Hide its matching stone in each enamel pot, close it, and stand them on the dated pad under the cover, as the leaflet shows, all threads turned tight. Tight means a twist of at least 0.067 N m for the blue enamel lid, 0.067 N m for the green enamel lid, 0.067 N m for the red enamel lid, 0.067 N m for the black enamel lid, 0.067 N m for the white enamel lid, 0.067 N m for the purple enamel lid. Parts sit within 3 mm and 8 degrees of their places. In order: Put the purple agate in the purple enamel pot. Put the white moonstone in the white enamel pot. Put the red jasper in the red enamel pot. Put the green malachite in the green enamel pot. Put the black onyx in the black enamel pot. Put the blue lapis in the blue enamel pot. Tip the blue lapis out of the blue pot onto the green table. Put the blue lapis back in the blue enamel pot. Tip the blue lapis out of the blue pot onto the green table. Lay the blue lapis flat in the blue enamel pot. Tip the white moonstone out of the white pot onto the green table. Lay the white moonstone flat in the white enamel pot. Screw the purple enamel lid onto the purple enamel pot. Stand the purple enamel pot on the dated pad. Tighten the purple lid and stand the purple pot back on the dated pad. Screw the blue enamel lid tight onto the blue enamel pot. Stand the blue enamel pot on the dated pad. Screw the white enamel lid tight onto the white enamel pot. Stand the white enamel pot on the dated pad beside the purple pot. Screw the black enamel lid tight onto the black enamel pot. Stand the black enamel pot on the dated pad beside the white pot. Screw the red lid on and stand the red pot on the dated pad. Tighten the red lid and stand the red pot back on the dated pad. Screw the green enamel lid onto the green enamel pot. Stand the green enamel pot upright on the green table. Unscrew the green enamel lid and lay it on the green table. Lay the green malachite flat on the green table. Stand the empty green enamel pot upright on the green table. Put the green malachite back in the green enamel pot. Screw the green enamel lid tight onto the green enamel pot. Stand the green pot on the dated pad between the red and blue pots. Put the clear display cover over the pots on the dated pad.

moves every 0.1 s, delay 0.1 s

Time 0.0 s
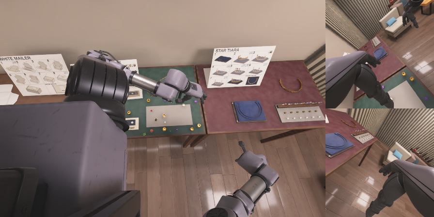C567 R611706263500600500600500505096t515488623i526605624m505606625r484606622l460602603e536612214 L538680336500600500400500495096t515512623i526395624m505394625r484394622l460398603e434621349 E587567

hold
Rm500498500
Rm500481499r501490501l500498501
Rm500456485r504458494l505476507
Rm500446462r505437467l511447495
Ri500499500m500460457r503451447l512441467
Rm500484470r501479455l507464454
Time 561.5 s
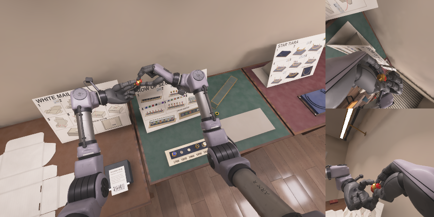C560 R473624359409538483458424550011t514533624i522560625m505558625r488543556l472540551e550632280 L467626357588461527474413459019t516470624i522435625m505436624r488458558l472460553e443626253 E483560

R500500500497501499500t504517494 L500500500503499501500t501478492i499514496m500511496
R500500500494503498500 L500500499505498502500l500499499
R500500500492504498500t503515495i499491496m500494497 L500500499507496502500t501480493i499513496
R500500500492504498500t503514496i499491497 L500501499508496502500t501481493m500510496
R500499500493503498500 L500500500507497501500t500482494i499512496m500509496
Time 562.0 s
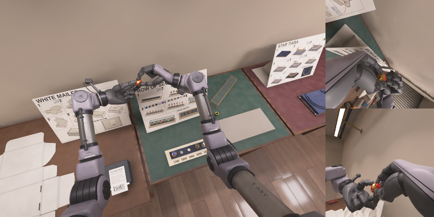C560 R473624359410539483459429557011t514533624i522560625m505558625r488543556l472540551e550634278 L467626357588461527478415452019t516469624i522435625m505436625r488457556l472460551e444627252 E483560

R500499500495502499500t505515495 L500500500505498501500t500483495m500508497r500500499
Rm500495498 Li499511497
R500500500
L500500500501500500500i499510497
Lt500483494m500507497
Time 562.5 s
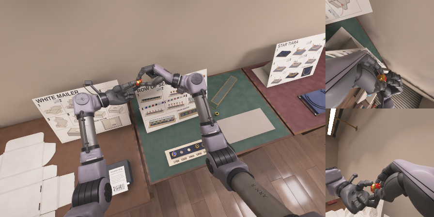C560 R473624359410539483459433562011t513533624i522560625m505557624r488543556l472540551e549635276 L467626357588461527480418446019t515470624i522436625m505436625r488457555l472460551e445629250 E483560

Lt500484495i499509497
Rt506514496 Lt500485495
Lt500484495
hold
Rm500497499 Lt500487496i499507498m500505498
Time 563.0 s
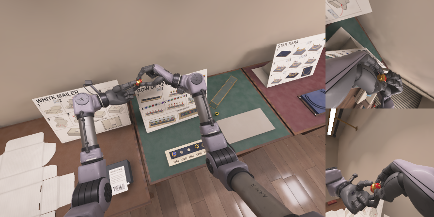C560 R473624359410539483459433562011t514533624i522560625m505557624r488543556l472540551e549635276 L467626357588461526480418446019t515471624i522436625m505436624r488457555l472460551e445629250 E483560

Lt500496499i500502499m500502499
Lt500501500i500499500m500499500
hold
Rt504513496m500498499 Li500499500m500499500
Rt502508498i500493498m500501500 Lt500501500i500499500m500499500
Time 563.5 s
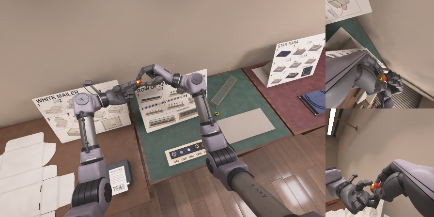C560 R473624359410539483459433562011t516533624i522561625m505556624r488543556l472540551e549635276 L467626357588461526480418446023t516473624i522435625m505435625r488457555l472460551e445629250 E483560

Lt500503500i500497500m500497500
Lt500504500m500497500
Lt500502500i500498500r500501502l500501502
Li500499500m500498500r500502506l500501504
Li500499500r500502508l500501504
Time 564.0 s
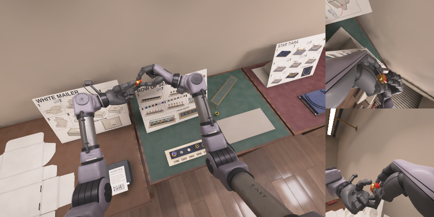C560 R473624359410539483459433562012t516532624i522561625m505557624r488543556l472540551e549635276 L467626357588461526480418446029t516476624i522431625m505432625r488458557l472460552e445629250 E483560

Lm500499501r500502506l500501504
Lr500501504l500501504
Rt500509497 Lt499500500r500500503l500501503
Ll500501502
hold
